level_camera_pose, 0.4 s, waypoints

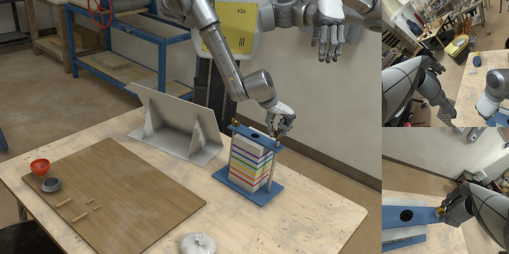R 335 663 1062, -1 100 1, 97 0 25, 7, tips 16 38 134, 27 63 135, 7 59 135, -11 47 60. L 384 333 998, 0 100 0, -2 0 100, 104, tips 9 10 133, 25 -112 135, 6 -113 135, -11 -113 131. Base. Camera 953, 3 52 85, 100 -6 0
R584666516499600501597500525007t500500500i500500500m500500500r500500500 L596583500500600500498500600104t500500500i500500500m500500500r500500500 B500500500

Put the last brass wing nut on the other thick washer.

R588668516500600500596499527000t500521493i496487495m500492496
